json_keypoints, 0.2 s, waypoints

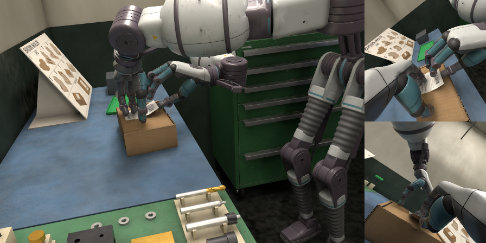R 750 62 954, 80 -15 -58, 57 -10 81, 21, tips 21 36 153, 30 77 154, 6 78 154. L 823 89 938, 1 6 -100, -7 100 6, 69, tips 22 -13 153, 30 -102 154, 6 -102 154. Base. Camera 1034 920 1243, -36 -85 -38, -91 41 -9
{"right": {"points": [654.5, 80.4, 1024.0, 738.4, 64.2, 937.2, 762.2, 60.2, 970.9], "thumb": [21.1, 35.8, 153.2], "index": [29.7, 77.5, 154.2], "middle": [5.9, 77.8, 154.2]}, "left": {"points": [822.3, 82.6, 1057.3, 819.9, 133.6, 940.0, 825.9, 45.0, 935.1], "thumb": [21.6, -13.2, 153.2], "index": [30.2, -102.5, 153.8], "middle": [5.7, -102.4, 154.1]}, "base": [0.0, 0.0, 0.000]}

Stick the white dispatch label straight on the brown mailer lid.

{"right": {"points": [653.1, 80.7, 1023.4, 737.5, 64.4, 937.3, 760.2, 60.6, 969.3], "thumb": [21.3, 37.5, 153.2], "index": [29.7, 76.8, 154.2], "middle": [5.9, 77.1, 154.1]}, "left": {"points": [823.6, 81.3, 1051.1, 820.0, 135.3, 934.7, 826.0, 44.3, 928.2], "thumb": [21.8, -13.2, 153.2], "index": [30.2, -102.4, 154.8], "middle": [5.6, -107.2, 155.5]}, "base": [0.1, 0.1, 0.000]}
